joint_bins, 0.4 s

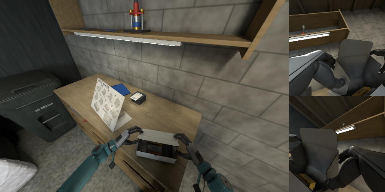R joints -9 17 -12 94 132 -31 -102, 417 -109 119, 52 68 -52, 58 17 80, 69, tips 18 7 125, 21 90 125, 4 90 125. L joints -6 17 -10 89 132 -43 -95, 411 109 131, 41 -80 -44, -56 15 -81, 42, tips 13 -23 124, 22 -82 125, 4 -77 125. Torso joints 453. Base. Head 11 37. Camera 113 18 674, 78 16 -61, 20 -98 0

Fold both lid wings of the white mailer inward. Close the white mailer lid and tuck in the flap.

128 127 129 126 128 126 127 199 126 126 127 128 128 128 128 128 128 133 129 124 124 132 119 134 93 128 126 128 128 128 128 128 128 128 128 128 128 128 128 128
